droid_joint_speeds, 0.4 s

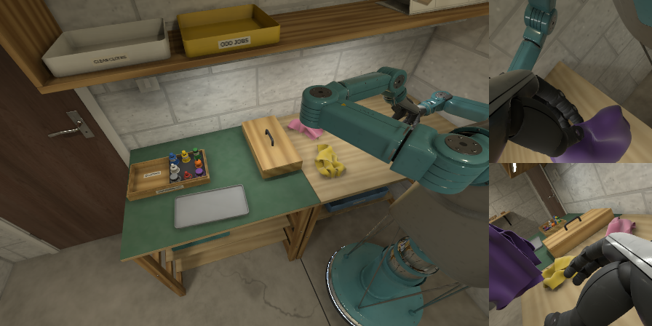R joints 39 38 -42 70 125 -77 -18, 422 -149 954, -65 68 -34, 72 69 0, 51, tips 15 14 124, 21 79 125, 4 80 125. L joints 93 31 -90 115 100 -54 -21, 347 -4 1052, 0 -1 -100, 19 98 -1, 0, tips 16 -44 122, 22 -57 124, 4 -55 123. Torso joints 361. Base. Camera -122 687 1609, 65 -14 -75, -28 -96 -6

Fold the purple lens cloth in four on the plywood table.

[-0.01, -0.18, 0.03, -0.24, 0.19, -0.16, 0.03, 0.47, 0.000, 0.000, 0.000, 0.000, 0.000, 0.000, 0.000, 0.000, 0.000, 0.03, -0.07, 0.20, -0.14, 0.42, -0.35, -0.58, 1.00, 0.000, 0.000, 0.000, 0.000, 0.000, 0.000, 0.000, 0.000, 0.000, 0.000, 0.000, 0.000, 0.000]
